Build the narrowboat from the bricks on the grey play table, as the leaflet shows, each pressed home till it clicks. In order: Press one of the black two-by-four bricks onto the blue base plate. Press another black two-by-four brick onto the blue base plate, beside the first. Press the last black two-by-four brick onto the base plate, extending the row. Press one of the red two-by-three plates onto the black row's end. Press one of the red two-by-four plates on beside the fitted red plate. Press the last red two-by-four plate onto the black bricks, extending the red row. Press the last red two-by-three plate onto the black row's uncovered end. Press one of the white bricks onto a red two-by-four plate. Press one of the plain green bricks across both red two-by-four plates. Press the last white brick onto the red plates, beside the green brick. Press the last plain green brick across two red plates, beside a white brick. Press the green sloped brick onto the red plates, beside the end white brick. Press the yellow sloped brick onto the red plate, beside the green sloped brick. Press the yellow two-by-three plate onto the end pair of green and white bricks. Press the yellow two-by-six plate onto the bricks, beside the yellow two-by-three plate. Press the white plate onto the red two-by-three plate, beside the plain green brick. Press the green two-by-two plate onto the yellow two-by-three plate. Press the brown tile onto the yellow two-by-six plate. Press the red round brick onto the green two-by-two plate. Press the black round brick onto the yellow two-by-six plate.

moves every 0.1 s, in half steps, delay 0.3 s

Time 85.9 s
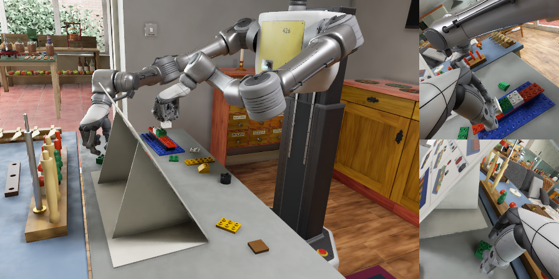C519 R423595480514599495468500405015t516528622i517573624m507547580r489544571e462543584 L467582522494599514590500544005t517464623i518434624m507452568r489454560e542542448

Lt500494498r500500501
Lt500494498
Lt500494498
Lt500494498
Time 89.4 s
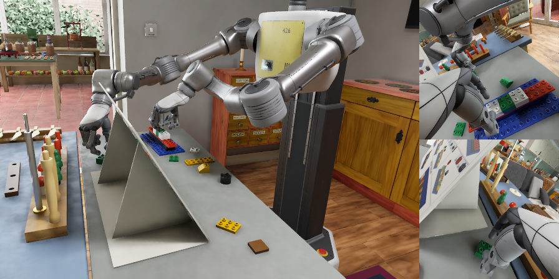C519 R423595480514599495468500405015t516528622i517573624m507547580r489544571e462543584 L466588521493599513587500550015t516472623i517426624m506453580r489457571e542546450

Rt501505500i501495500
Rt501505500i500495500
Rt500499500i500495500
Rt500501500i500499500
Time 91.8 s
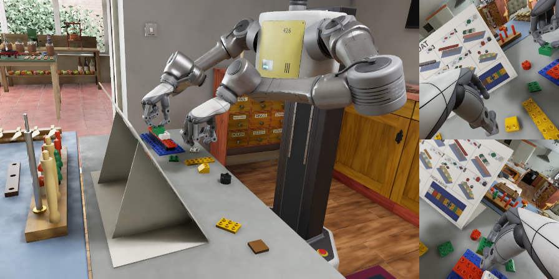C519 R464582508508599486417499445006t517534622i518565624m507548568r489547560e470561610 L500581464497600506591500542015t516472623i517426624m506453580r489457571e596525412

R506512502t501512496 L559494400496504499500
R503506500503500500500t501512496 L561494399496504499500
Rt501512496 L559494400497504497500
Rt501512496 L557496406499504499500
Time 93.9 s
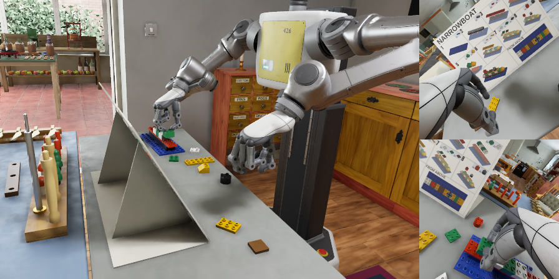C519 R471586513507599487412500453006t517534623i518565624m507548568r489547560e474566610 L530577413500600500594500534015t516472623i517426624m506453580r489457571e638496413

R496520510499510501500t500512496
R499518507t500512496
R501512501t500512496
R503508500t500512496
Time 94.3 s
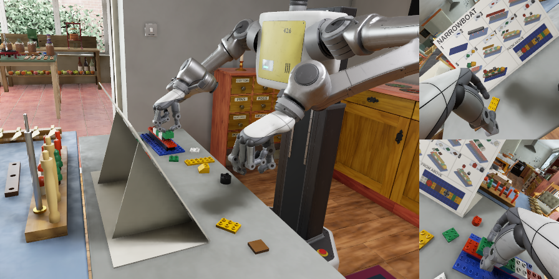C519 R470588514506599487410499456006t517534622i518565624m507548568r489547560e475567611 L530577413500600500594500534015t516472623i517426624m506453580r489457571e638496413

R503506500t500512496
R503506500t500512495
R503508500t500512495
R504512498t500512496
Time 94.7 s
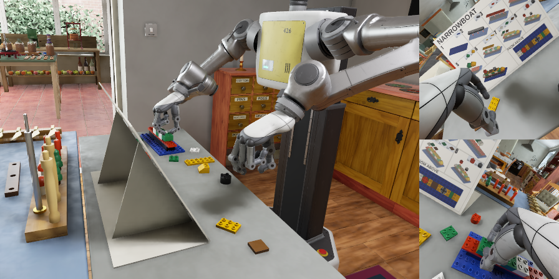C519 R469590515506599486409499458006t517534623i518565624m507548568r489547560e476568613 L530577413500600500594500534015t516472623i517426624m506453580r489457571e638496413

R506520500t500506498i501494497
R506528500t500500501i500500501
R506528500t500499500i500500501
Ri500501501
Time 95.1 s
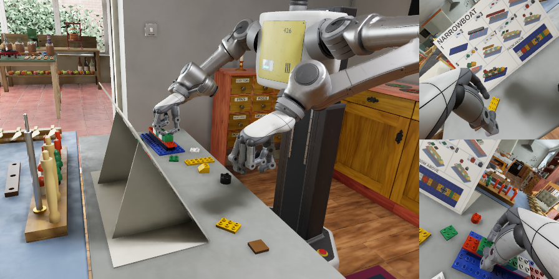C519 R469591514505599486409499458006t517534622i518565624m507548568r489547560e477569613 L530576413500600500594500534015t516472623i517426624m506453580r489457571e638496413

R506518500t500498501i500502501
R503506500
R501498499t499493502i499508502m500500502r500499502
R501496499t498491502i498509502m500499506r500498505
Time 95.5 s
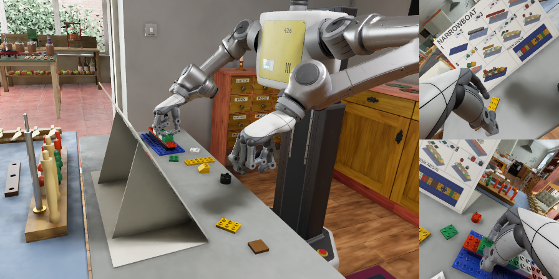C519 R470592515505599486409498458007t517534621i519566622m507548568r489547560e477570614 L530577413500600500594500534015t516472623i517426624m506453580r489457571e638496413

R504496498t498491501i498509501m500498508r500499506
R504494498t499495500i499502500m500499508r500499506
R503490500t500502499i500499499m500500505r500499505
R503484500m500501503r500499504
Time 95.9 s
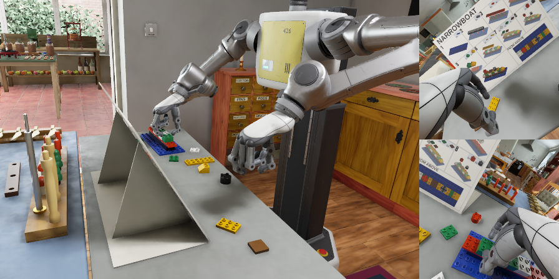C519 R469591514506599487409499458017t516527623i517574624m507547572r489545564e477569613 L530577413500600500594500534015t516472623i517426624m506453580r489457571e638496413

R503486500i500498500
R503492497t500502500m500500501r500499502
hold
hold
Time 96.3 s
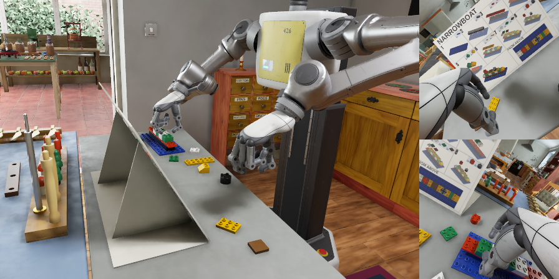C519 R470588515506599486409499458017t516527622i517574623m507547579r489544570e476569612 L530577413500600500594500534015t516472623i517426624m506453580r489457571e638496413

hold
R496492502500496500500
R485482505500492500500
R468482512500484500500
R453488517500476500500e476454572
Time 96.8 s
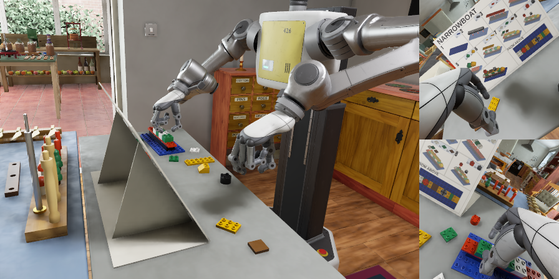C519 R469588514506599487409499457015t516529622i517573624m507547580r489543571e476568612 L530577413500600500594500534015t516472623i517426624m506453580r489457571e638496413

R438496522500470500500e475444585
R431504524500466500500
R428512524499464499500
R429520523499466499500
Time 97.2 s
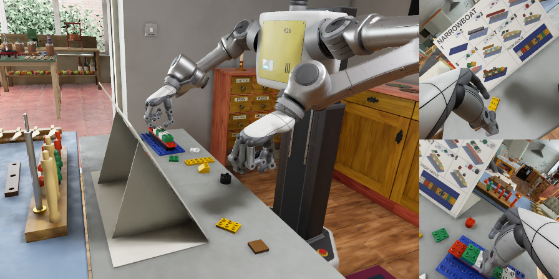C519 R461584517507599488416500446015t516529622i517573624m507547580r489543571e472563618 L530577413500600500594500534015t516472623i517426624m506453580r489457571e638496413

R442530520499472499500
R457536515499480501500
R476538508499488501500
R492534503
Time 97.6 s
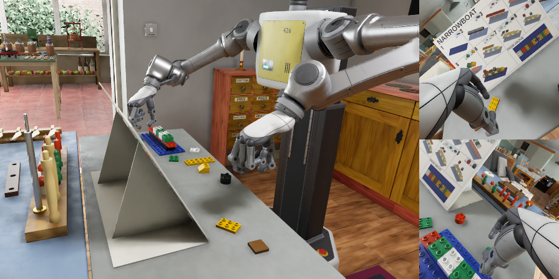C519 R446588522511599491432501427015t516529622i517573624m507547580r489543571e468552630 L530577413500600500594500534015t516472623i517426624m506453580r489457571e638495413

R501522501
hold
hold
hold
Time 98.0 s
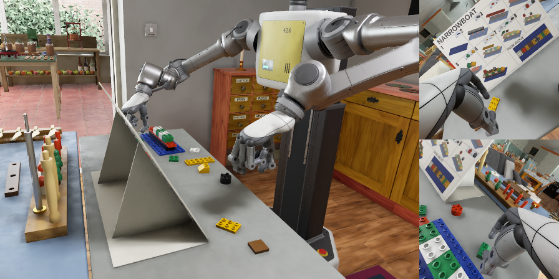C519 R442595524512599491438500422015t516529622i517573624m507547580r489543571e469551634 L530577413500600500594500534015t516472623i517426624m506453580r489457571e638495413

R501516499
R500528497t500501500i500498500
R503524497t501505500i501495500
R504510498i501495500
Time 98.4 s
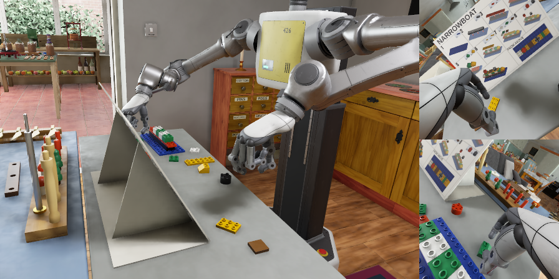C519 R442595524512599491438500422015t516529622i517573624m507547580r489543571e469552634 L530577413500600500594500534015t516472623i517426624m506453580r489457571e638495413

R503504500t501505500i501494500
R503502500t501505500i501495500
Rt500502499i500497498
Rt500505498i500495497m500500498r500501498
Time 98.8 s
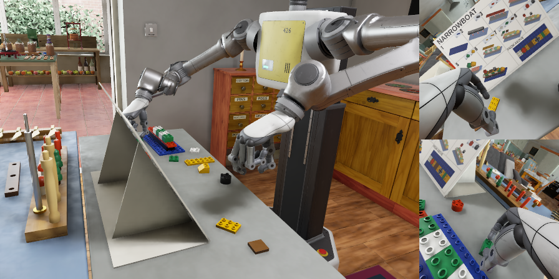C519 R441599524512599491438500422009t517533622i518568624m507547580r489543571e470554633 L530577413500600500594500534015t516472623i517426624m506453580r489457571e638495413

Rt500505498m500500497r500500497
Rt501506498i501495498m500500497r500500497
R503500500m500500497r500501497
R501488499
R501476499
R497470503503502503500t501507498i501493498m500500498r500500498
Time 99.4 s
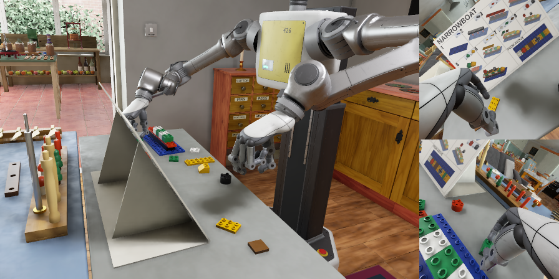C519 R441599524512599491438500422008t517533622i518567623m507547577r489543569e470554633 L530577413500600500594500534015t516472623i517426624m506453580r489457571e638495413

R495470509506506508500t501508498
R491472519511512512500t500509498i501492497m500500497r500501497
R495478527512516513500t500507498i501493497m500500497r500501497
R505480537509522511500t500508498i501492497m500500497r500501497
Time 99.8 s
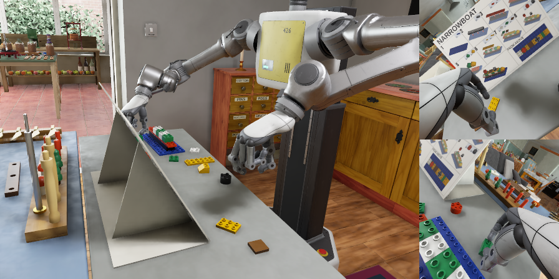C519 R441595524511599491437500422007t517533622i518567624m507547575r489544566e469552634 L530577413500600500594500534015t516472623i517426624m506453580r489457571e638495413

R518478546507526507500t501509497i502491496m500501497r500501497
R534474549504528504500t501510497i502490496
R545472546500530500500t501511496i502488495m500501498
R550476537496526496500t501512496i502487494e519500541
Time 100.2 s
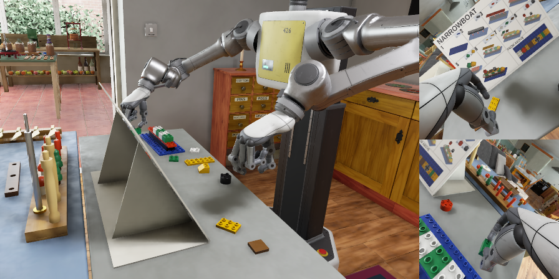C519 R439590530502600497429499430007t517534622i518567624m507547571r489546562e469550635 L530577413500600500594500534015t516472623i517426624m506453580r489457571e638495413

R551482524491520492500t501512496e521500543
R543490514488514489500t501512496
R535500509488510489500t501513496
R524512506493506493500t501509497i502491496
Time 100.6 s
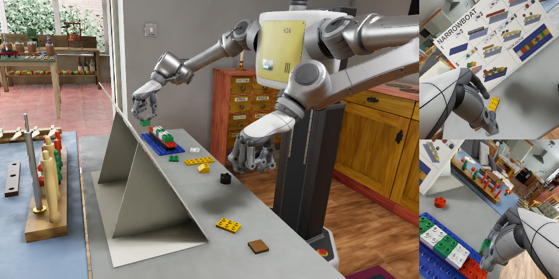C519 R447584540501600496416499446008t517534622i518567624m507548568r489546561e472552641 L530577413500600500594500534015t516472623i517426624m506453580r489457571e638495413

R516520501496502496500t500506498i501494497
R507516498499500499500t500506498
R504510498t500506498
Rt500506498
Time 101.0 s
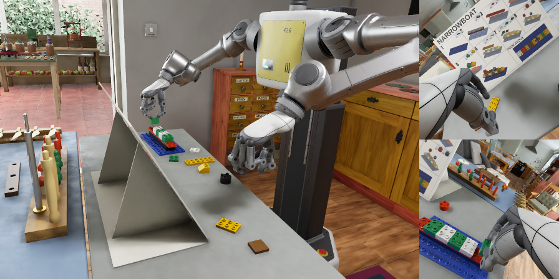C519 R454584542506599488412500453008t517534623i518567624m507548568r489546561e476554645 L530577413500600500594500534015t516472623i517426624m506453580r489457571e638495413

hold
hold
R505508494499502504500
R508514491498502509500
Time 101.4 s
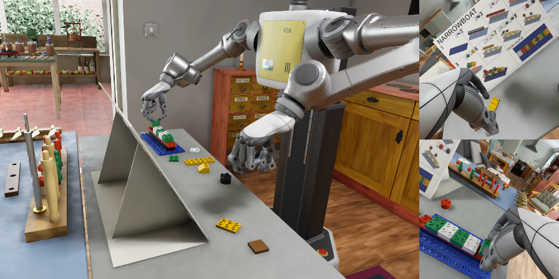C519 R455586542507599487412500453008t517534623i518567624m507548568r489546561e477556645 L530577413500600500594500534015t516472623i517426624m506453580r489457571e638495413

R508516494
R505514497499500504500
R504510498499500501500
R503506497
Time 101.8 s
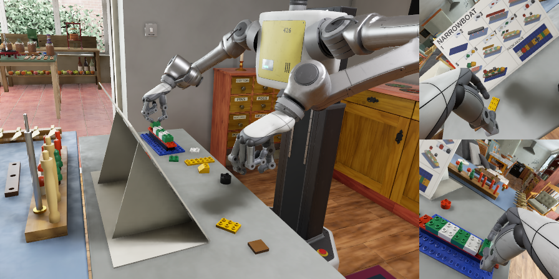C519 R455587542504599486411497454008t517534623i518567624m507548568r489546561e478558645 L530577413500600500594500534015t516472623i517426624m506453580r489457571e638495413

R503504497
R503506497
R503510500
R504516501t500504498i501495498m500500501
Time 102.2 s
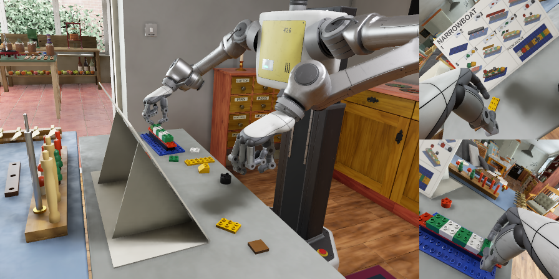C519 R455589541503599486411496454008t517534623i518567624m507548568r489546561e480559645 L530577413500600500594500534015t516472623i517426624m506453580r489457571e638495413

R504522501t500502500i500498500m500500501
R506528502t500500501i500500501m500500499
R507524501t500499501i500501501m500500499
R506522500i500501501
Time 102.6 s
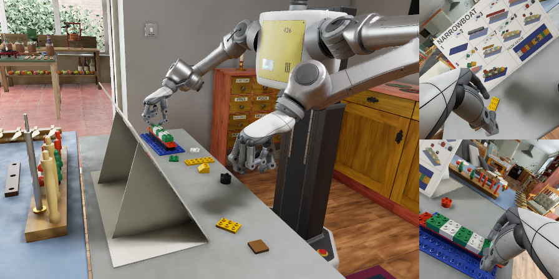C519 R455590541503599485411495454008t517534622i518567623m507548568r489546561e480560645 L530577413500600500594500534015t516472623i517426624m506453580r489457571e638495413

R504510498
R503500497t499496501i499503502
R501496499t499493501i499506502m500499504r500499503
R503494500t499493501i499506501m500499506r500498506
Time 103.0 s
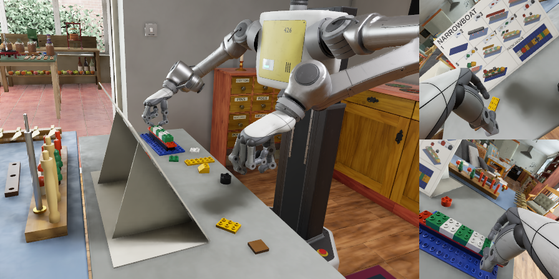C519 R455591541502599485411494454008t517534622i518568623m507548568r489546561e481561646 L530577413500600500594500534015t516472623i517426624m506453580r489457571e638496413

R504492498t499495500i500502499m500500506r501497507 L504500498
R504492498t500500499i500499499m500500507r500499506
R501488499t500502499m500500506r500500504
R501484499r500500503
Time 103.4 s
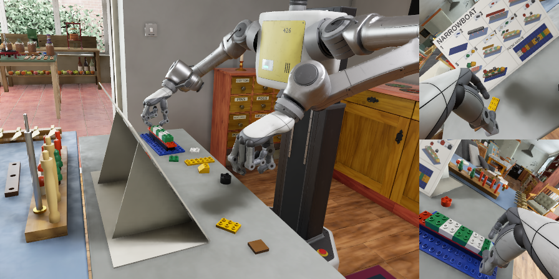C519 R455591541503599485411496454016t516528623i517574625m507547571r489545564e480560645 L530577413500600500594500534015t516472623i517426624m506453580r489457571e638496413

R504488498m500500502
hold
hold
hold
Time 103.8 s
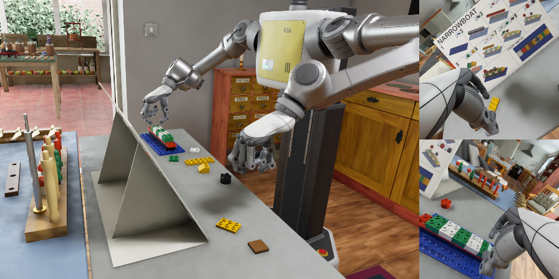C519 R455588541503599486411496454016t516528622i517573624m507547579r489544570e479559645 L530577413500600500594500534015t516472623i517426624m506453580r489457571e638495413

R508496488500496500500t499496500i499504500
R516490476501490501500t499493500i499507500
R529490459504480501500t499493500i499507500e482486490
R539494444504472501500e477486477
R547496432504466501500
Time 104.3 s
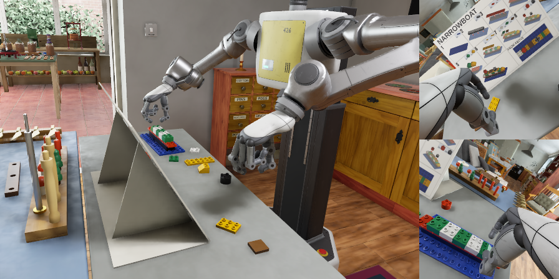C519 R456587541503599485412496453017t516527622i517574624m507547580r489543571e479559644 L530576413500600500594500534015t516472623i517426624m506453580r489457571e638495413

R551498428503462500500
R552500426503462500500
R554500425503462503500
R554502425503462503500
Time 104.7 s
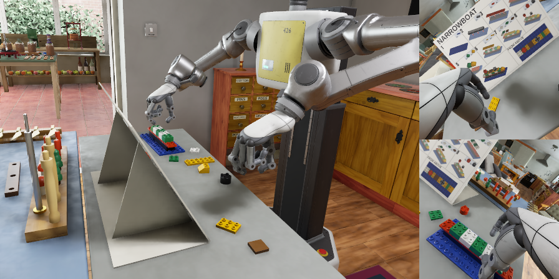C519 R463585530504599489422497437027t515521622i517581624m507547580r489543571e474558635 L530577413500600500594500534015t516472623i517426624m506453580r489457571e638496413

R552502423503460503500
R552504423501462501500
R554504425501462501500e484486451
R554506425501462501500e486482450
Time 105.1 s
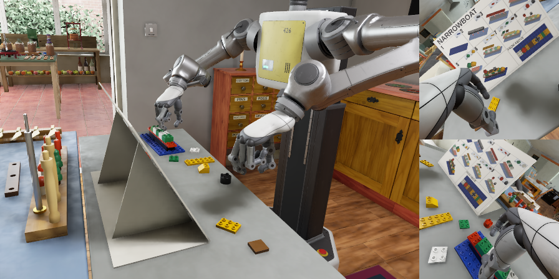C519 R474585515505600494443498418027t515521622i516581624m507547580r489543571e470558621 L530577413500600500594500534015t516472623i517426624m506453580r489457571e638495413

R552508426502462504500
R552510426502462504500
R554510425500462503500
R552512423500462503500
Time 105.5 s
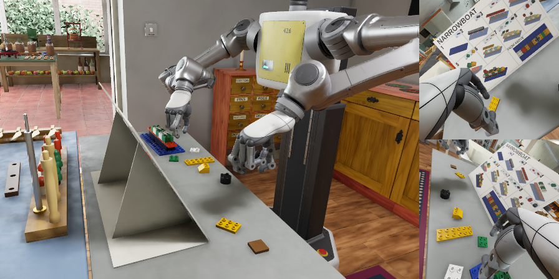C519 R484586499505600497468499405027t515521622i516581624m507547580r489543571e467556605 L530577413500600500594500534015t516472623i517426624m506453580r489457571e638495413

R551516428500462503500
R546522436500466503500
R537524447499474501500
R525528466499484501500
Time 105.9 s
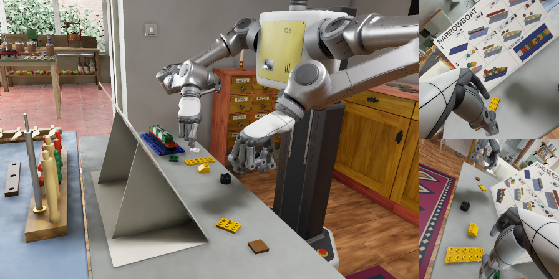C519 R495588484502600500495500400027t515521622i516581624m507547580r489543571e467553588 L530577413500600500594500534015t516472623i517426624m506453580r489457571e638495413

R513528482499492501500
R505518494
hold
hold
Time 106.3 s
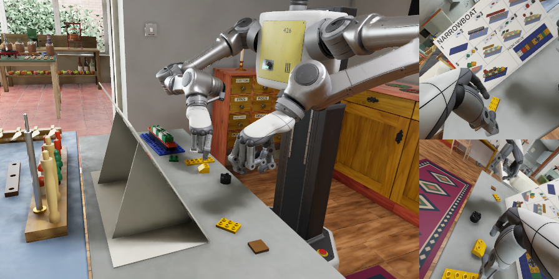C519 R502593473500600501515501401027t515521622i516581624m507547580r489543571e469552577 L530577413500600500594500534015t516472623i517426624m506453580r489457571e638495413

R503516500
R501530501
R501538501
R500534500t500502500i500498500
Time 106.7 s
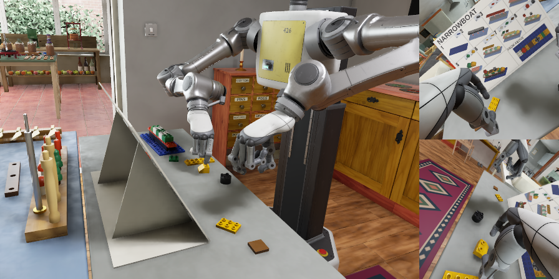C519 R503595472500600500516500401027t515521622i516581624m507547580r489543571e470553576 L530576413500600500594500534015t516472623i517426624m506453580r489457571e638495413

R503524500t501505500i501495500
R503512500i501495500
Rt501504500i501495500
Rt500504500i500495500
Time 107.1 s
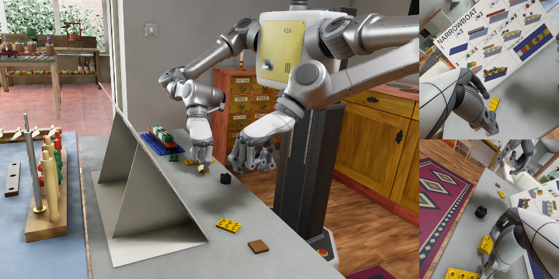C519 R502601472500600500516500401027t515521622i517580624m507547580r489543571e471556578 L530577413500600500594500534015t516472623i517426624m506453580r489457571e638495413

Rt500504500i500495500
Rt501504500i501495500
Rt500502500i501497499
Rt500508498i501491496m500500498r500500498
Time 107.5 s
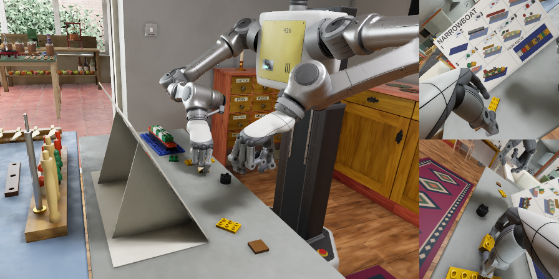C519 R503603472500600500516500401018t516527622i518574624m507547580r489543571e472557578 L530577413500600500594500534015t516472623i517426624m506453580r489457571e638495413

R501498499t501514496i502486494m500500496r500500497
R501486499t501515496i502486494r500500497 L498508496501494501500
R501470501500502500500t501516496i502485494m500500497r500500497 L495514490501488501500
R495454512500506500500t501516496i503485494m500500497r500500497 L489520485503480503500
